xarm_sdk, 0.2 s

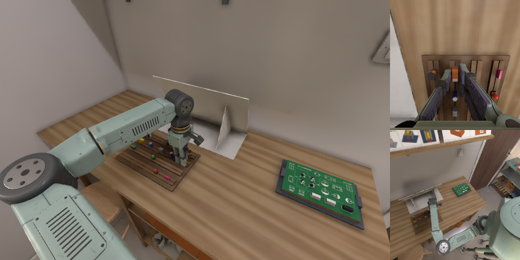R 697 53 38, 0 0 -100, -86 51 0, 17. Base. Camera 242 1 540, 78 1 -62, 1 -100 0
arm.set_servo_cartesian([696.5, 53.5, 37.6, -179.9, -0.1, -120.8])
arm.set_gripper_position(121)
base.move(0.0, 0.0, 0.0)

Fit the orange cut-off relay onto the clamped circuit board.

arm.set_servo_cartesian([696.6, 53.4, 37.8, -179.8, -0.1, -120.8])
arm.set_gripper_position(2)
base.move(-0.1, -0.2, 0.0)
